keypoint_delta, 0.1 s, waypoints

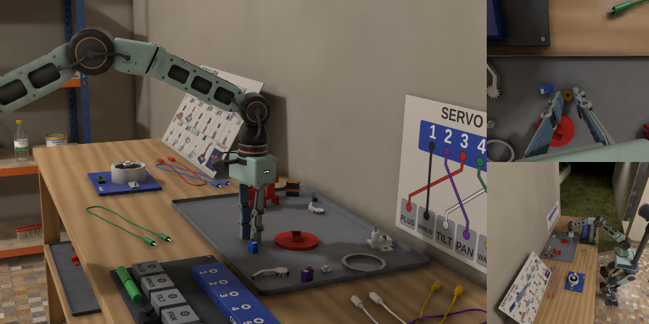R 23 509 1318, -1 100 -1, -62 0 78, 25. Base. Camera 540, 0 25 97, 100 -1 0

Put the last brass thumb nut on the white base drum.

R490480510485500519515500481 B500500500
